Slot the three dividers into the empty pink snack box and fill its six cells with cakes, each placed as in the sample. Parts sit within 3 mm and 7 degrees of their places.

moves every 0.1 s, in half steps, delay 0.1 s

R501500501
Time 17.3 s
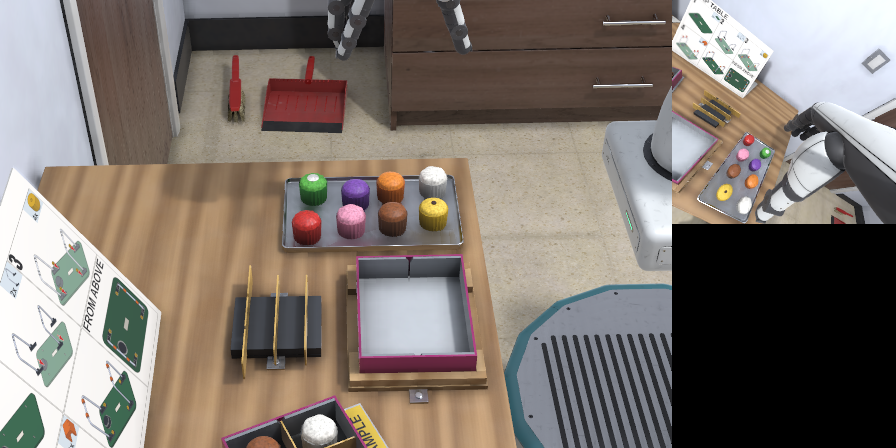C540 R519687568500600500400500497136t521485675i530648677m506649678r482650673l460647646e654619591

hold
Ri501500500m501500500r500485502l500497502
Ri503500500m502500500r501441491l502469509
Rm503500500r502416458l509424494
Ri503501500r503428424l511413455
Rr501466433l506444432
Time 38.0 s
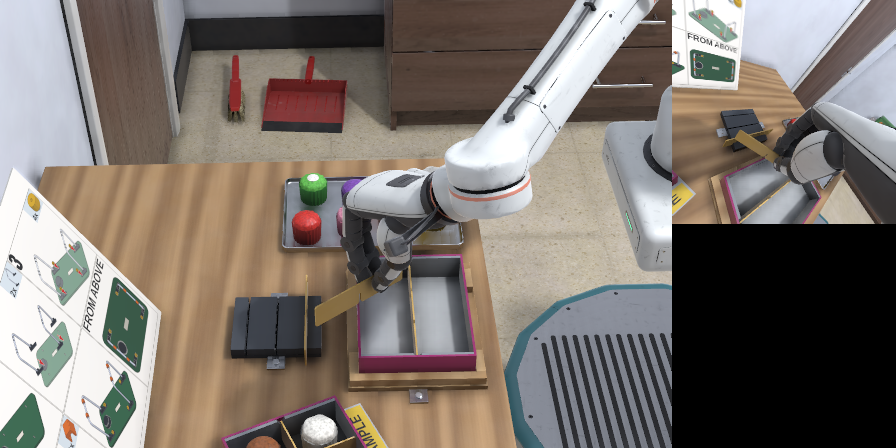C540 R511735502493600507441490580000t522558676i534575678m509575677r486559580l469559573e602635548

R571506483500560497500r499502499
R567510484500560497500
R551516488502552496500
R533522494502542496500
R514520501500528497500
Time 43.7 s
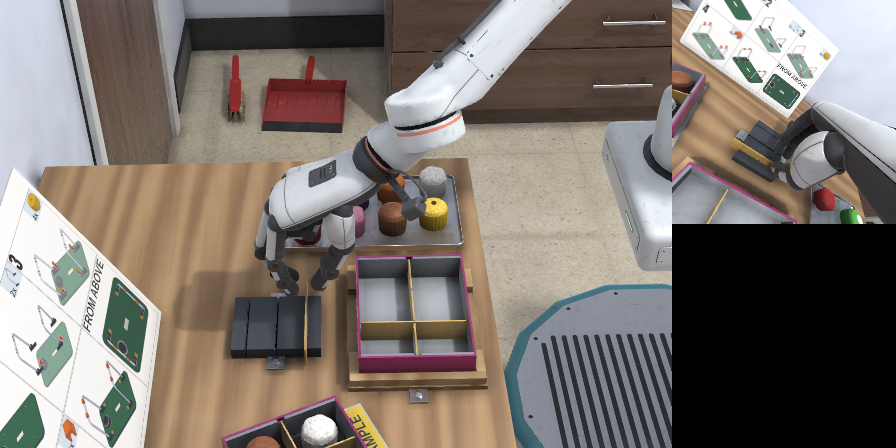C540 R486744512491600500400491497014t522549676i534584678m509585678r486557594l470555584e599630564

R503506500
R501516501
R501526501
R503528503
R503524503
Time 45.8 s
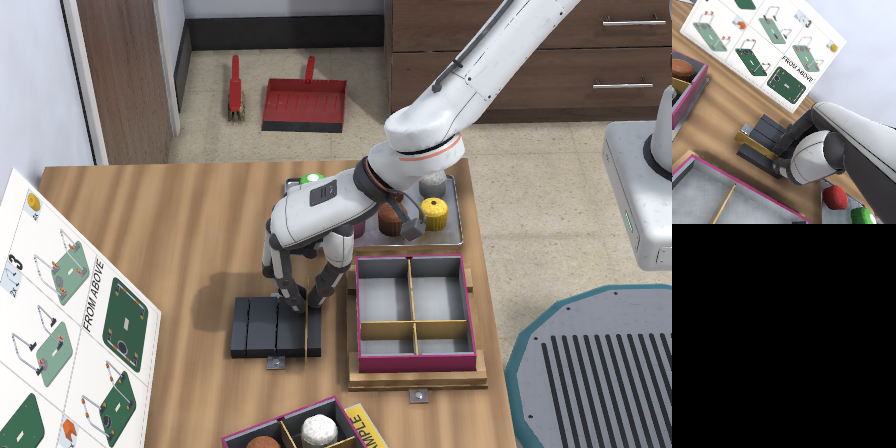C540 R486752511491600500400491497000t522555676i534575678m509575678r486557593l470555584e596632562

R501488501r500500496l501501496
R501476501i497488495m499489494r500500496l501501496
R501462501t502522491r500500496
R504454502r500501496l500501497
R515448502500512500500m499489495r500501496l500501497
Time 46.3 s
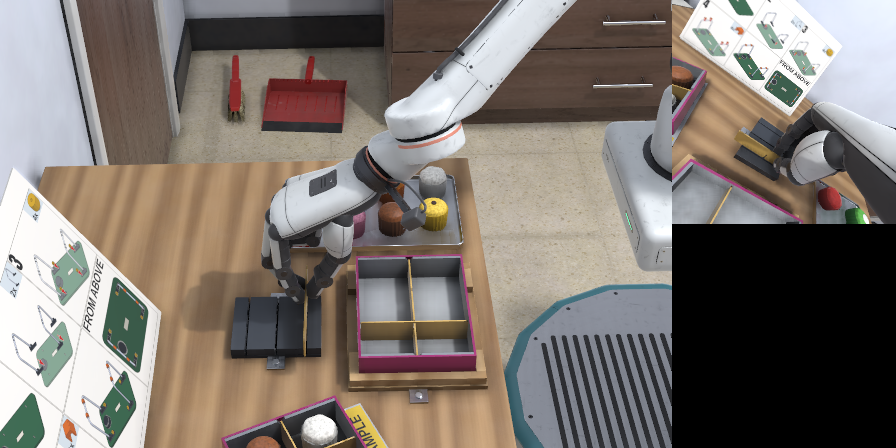C540 R486747511491600500400491497000t521557676i533574678m509574677r486557586l470557577e598631563

R531452504500524500500
R545462502500540500500r499501496l500501497
R554474502500552500500
R558482501501558499500
R559486502501560499500r500502499l500501499
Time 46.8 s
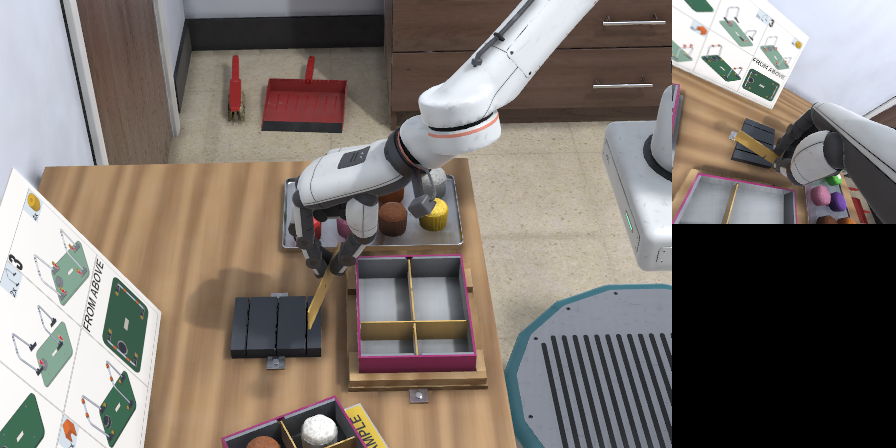C540 R495737512491600502405490530000t521557676i533574678m509574678r486558581l469559573e605627563

R562492502501560499500
R559494502501560499500
R559498502502560496500r499502499
R561500504502560496500
R561502504503558497500
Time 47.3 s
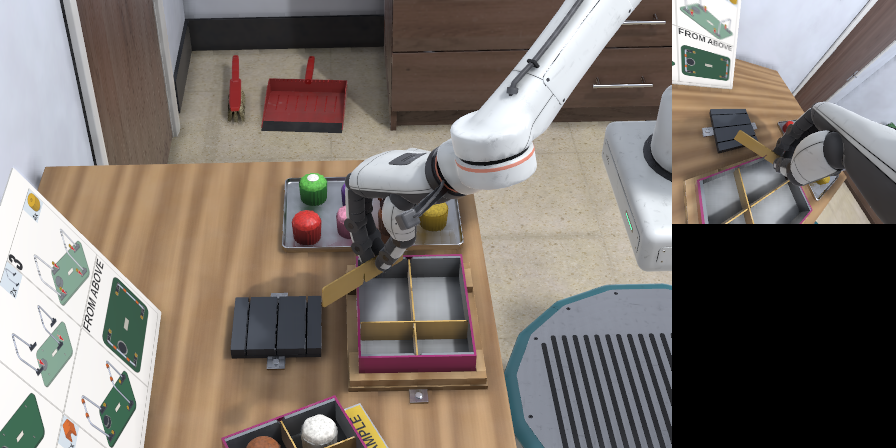C540 R511735512493600506436491576000t521557676i533574678m509574678r486560580l469560573e606630556

R561502504501558499500
R557508502500560497500
R552514503500558497500
R535520503502548496500
R520520504502538496500
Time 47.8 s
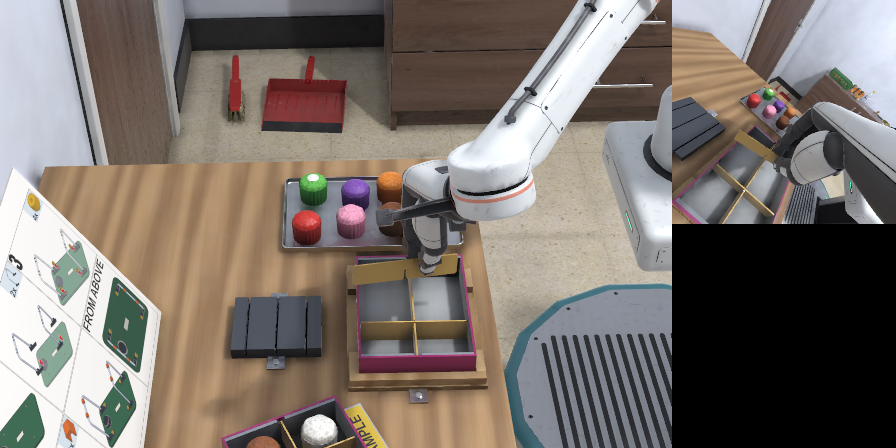C540 R526737513497600508484491598000t521557676i533574678m509574678r485561580l469560572e602635548

R508514503500522497500
hold
R503500503
hold
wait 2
R500506503
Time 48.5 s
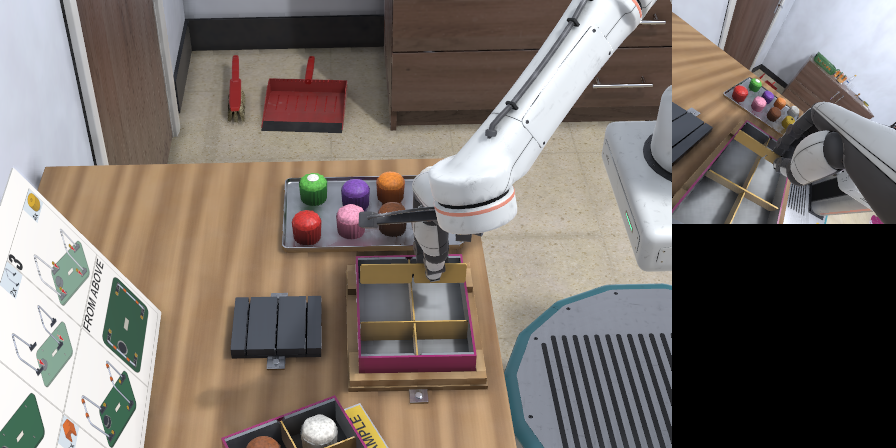C540 R528739513500600509497491600000t521557676i533574678m509574678r485561580l469560572e599639545

R501514504
R501520504500498500500
R500520503
R501522501
R501522501
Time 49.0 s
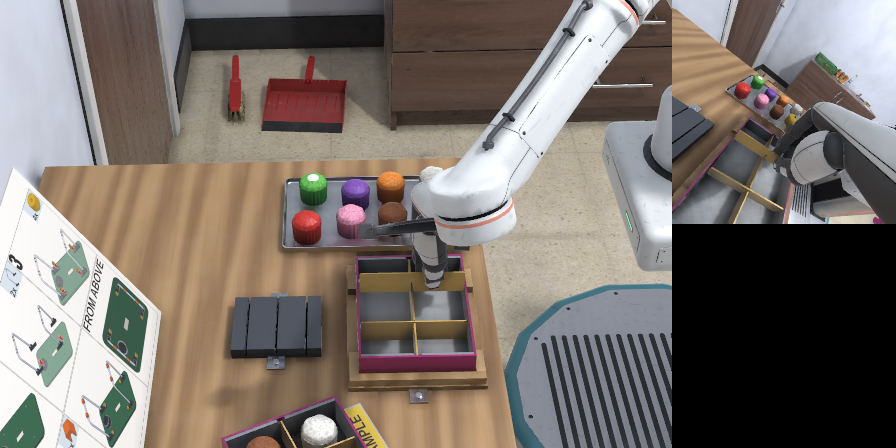C540 R528744514500600509496491599000t521557676i533574678m509574678r485561580l469560572e598640545

R501522501
R501522501501498501500
R503520503
R501516501
hold
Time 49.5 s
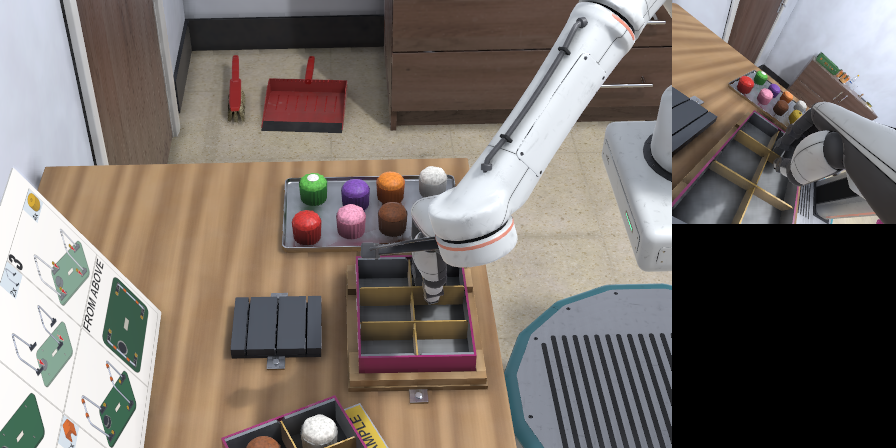C540 R528750514499599510495490599000t521557676i533574678m509574678r485561580l469560572e597642543

Rt502522492i498489496m499489494
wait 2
Rt501511496i499495498m499494497
Rt500500499i499500500m499500500
Rt500499500i499501500m500501500
Rt500499500i500502500m500502500
Rt500499500i500503500m501502500
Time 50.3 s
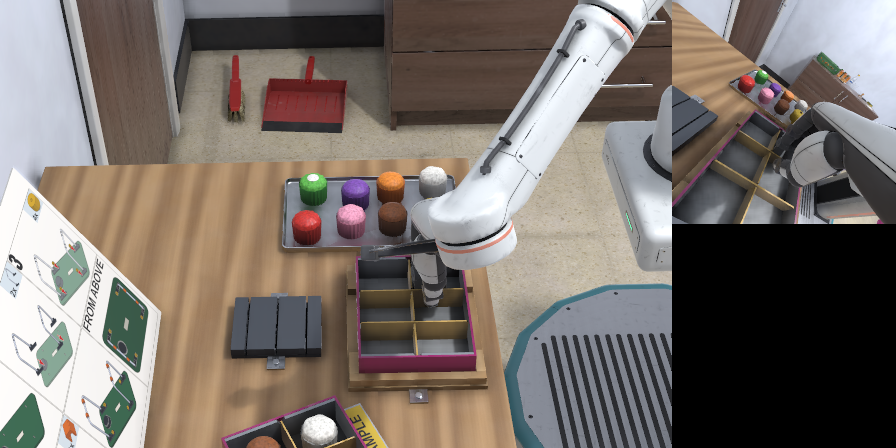C540 R528751514499600510495490599000t521554676i533575678m508575678r485561580l469560572e596642543

Rt500498500i500503500m500503500
Rt500493500i500507500m500508500r500497504l501497503
Ri500507500r501495505l500498504
Rt500497500i501505500r500498508l501497508
Rr500499505l501499505
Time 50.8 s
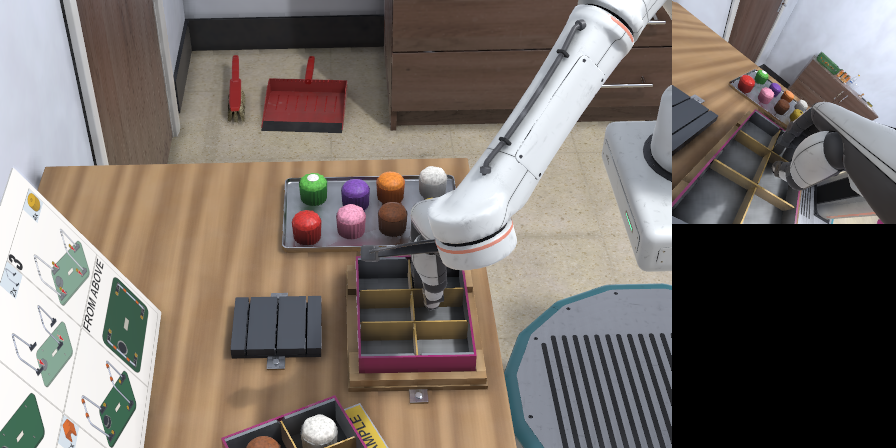C540 R528751514499600510495490599012t521549676i533582678m509583678r486558583l469557575e596642543

R501490501t500501501m500501500r500500504
R501474501r500500503l501500502
R501458501r500500503l500500502
R501450501r500500503l500500502
R503458503r500500503l500500503
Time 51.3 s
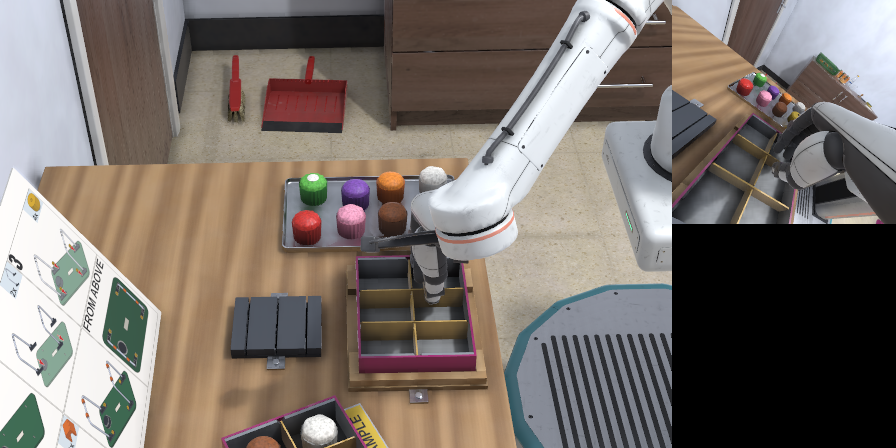C540 R528746514499600510495490599014t521549677i534584678m509585678r486557590l469556581e597640544

Rr500500503
R501496501
Rl501499501
hold
Rt500498500i500504501m500499500
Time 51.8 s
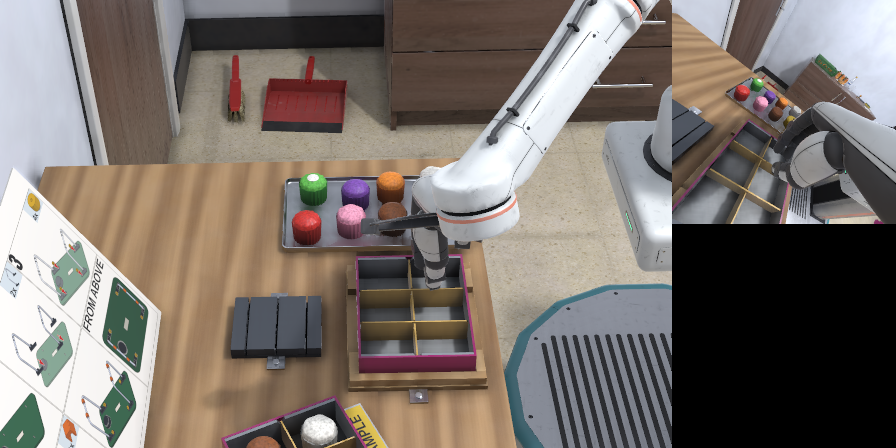C540 R528741514499600510495490599014t521549677i534584678m509585678r486557594l470556585e599639545

Rt500485503i499519504m499490491
Rt499462503i495540504m498475465
Rt500451501i491552499m499479444
Rt501452496i492544495m501490443
Rt501469495i492525494m502500466
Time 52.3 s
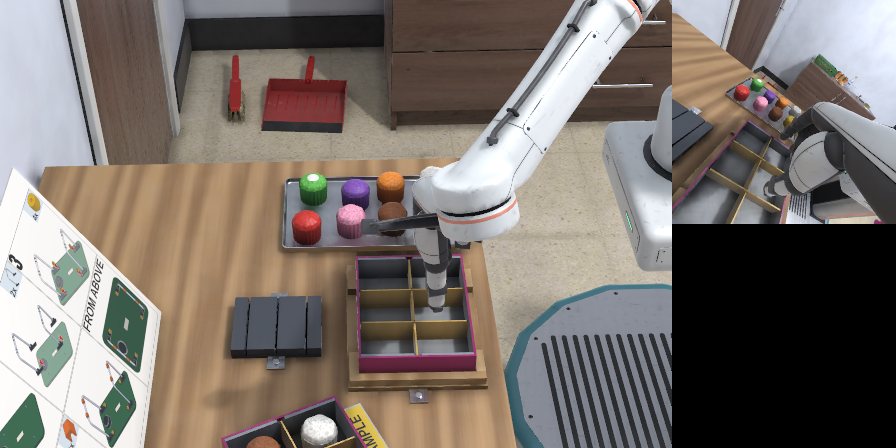C540 R528741514499600510495490599067t521507680i528632681m507560631r486557594l470555585e599639545

Rm501500487
Rm500500494
hold
R497498508497498500500t500508501i500494501
R489498521497496500500t500514502i500489502
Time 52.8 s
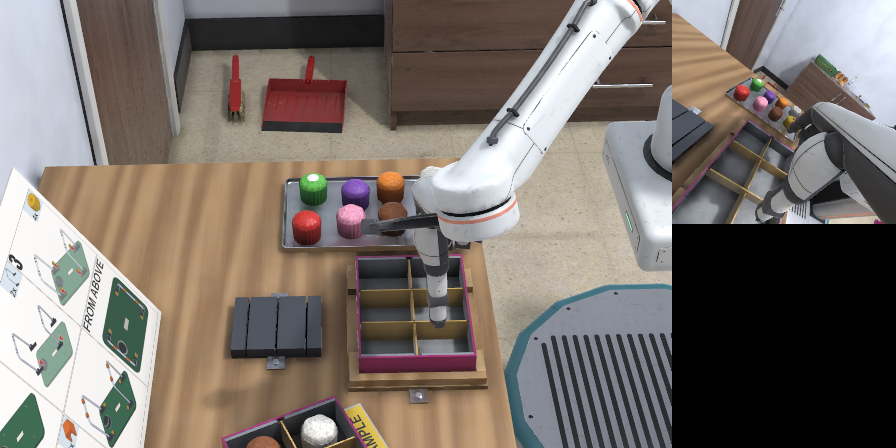C540 R528741514499600510495490599098t521485675i522648676m508561605r486557594l470555585e599639545

R479498539497492503500t500516501i500490501
R465498557497492503500t500512500i500489500
R452496577497492503500t500510500i500489500
R440498594499492501500t500512500i500488500
R434498605499492501500t500513500i500488500
